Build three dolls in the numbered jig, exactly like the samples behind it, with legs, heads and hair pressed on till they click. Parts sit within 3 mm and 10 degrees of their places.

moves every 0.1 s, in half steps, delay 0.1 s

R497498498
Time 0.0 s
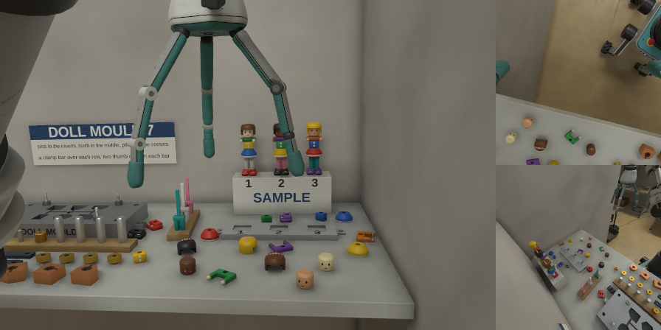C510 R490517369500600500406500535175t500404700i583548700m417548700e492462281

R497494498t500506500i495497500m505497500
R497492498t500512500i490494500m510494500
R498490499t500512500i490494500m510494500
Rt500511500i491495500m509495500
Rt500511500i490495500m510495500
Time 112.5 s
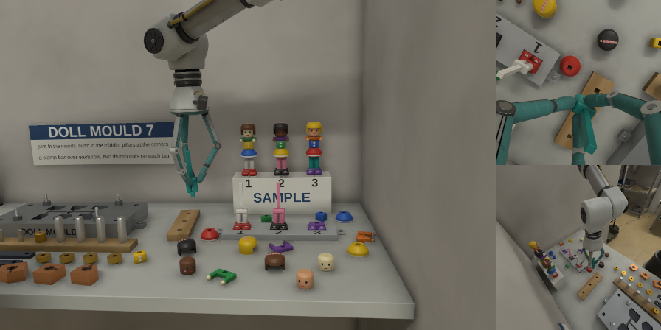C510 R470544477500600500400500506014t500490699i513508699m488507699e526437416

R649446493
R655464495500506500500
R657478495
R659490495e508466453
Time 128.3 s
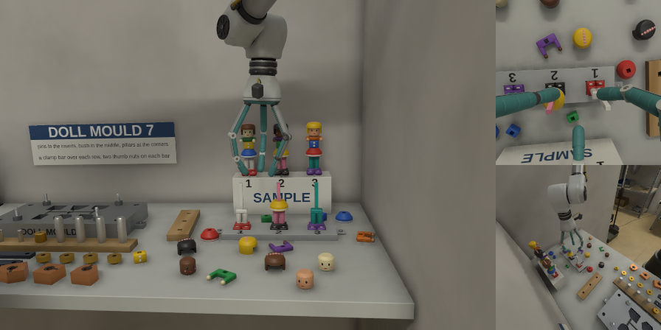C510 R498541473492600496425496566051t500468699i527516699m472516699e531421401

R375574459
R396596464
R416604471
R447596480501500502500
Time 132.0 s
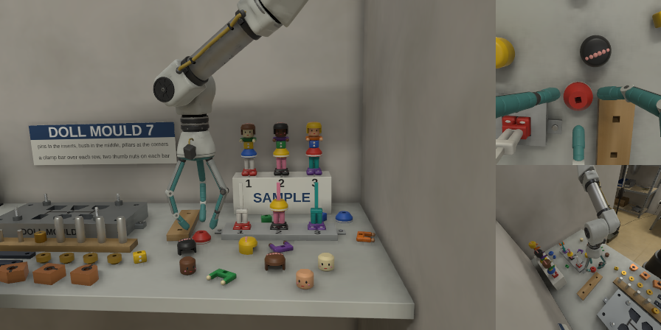C510 R471569469500600500414500552051t500468699i528516699m473516699e525443418

hold
R500512496
R500524496
R500536496
R498538496
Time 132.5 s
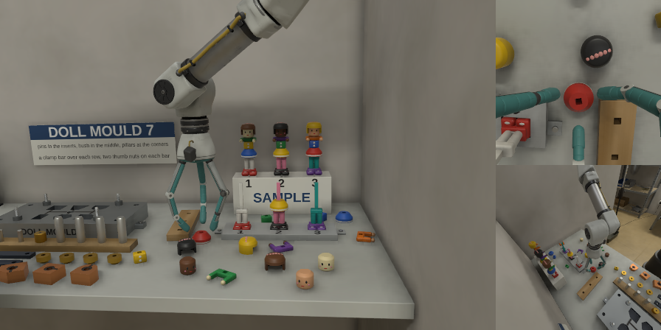C510 R471571469500600500414501552051t500468699i528516699m473516699e524444418

R496532497
R498524496
hold
hold
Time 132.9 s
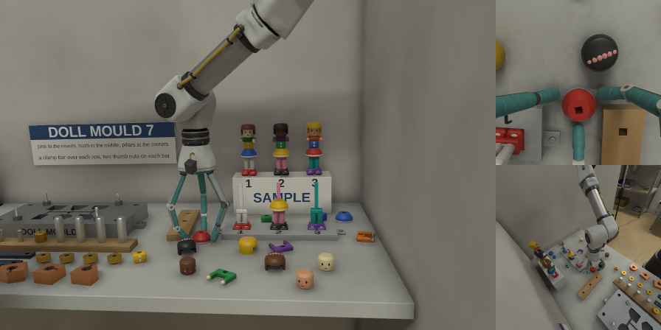C510 R471577469500600500414501552051t500468699i528516699m473516699e523447419

hold
R499500498t500505500i496498500m503498500
hold
Rt500505500
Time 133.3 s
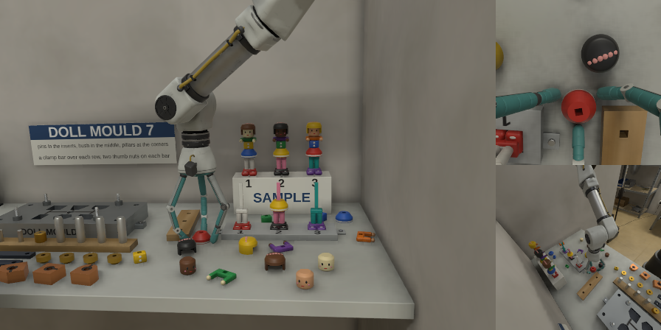C510 R471578468500600500414500552047t500471699i527515699m474515699e523448419

Rt500504500i496498500m503498500
Rt500504500
Rt500504500i497498500m503498500
Rt500500501i497498500m503498500
Rt500502500i498499500m502499500
Rt500506498i493496498m507496498
Rt500507498i492495498m508495498
Rt500507498i491495498m509495498
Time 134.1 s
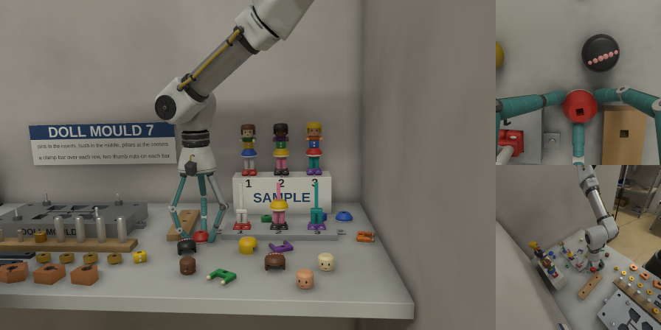C510 R471577469500600500415501552039t500476699i523513699m477513699e523448419

hold
hold
R498478496
R501450497
R511410499
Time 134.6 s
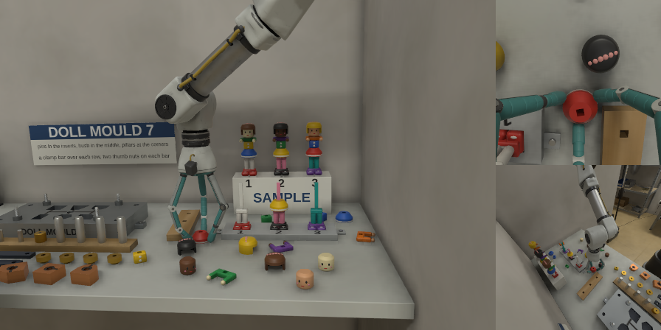C510 R471575469500600500414500552037t500477699i523513699m478513699e524446419

R527382500
R553368502
R579372504
R606388509
